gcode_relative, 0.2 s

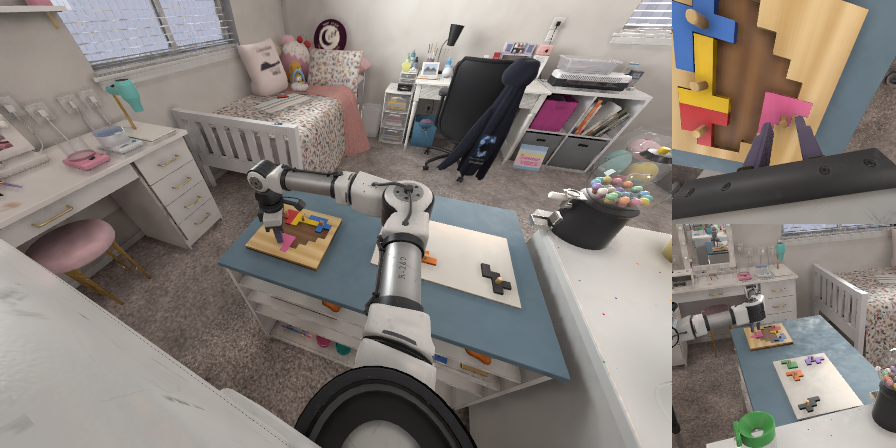R 612 413 54, 1 -1 -100, -84 -54 -1, 32. Base. Camera 243 35 595, 64 31 -71, 43 -90 0

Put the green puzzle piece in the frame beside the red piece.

G91 G1 X8.8 Y-24.2 Z21.8 A0.0 B0.0 C-3.5 S31.5
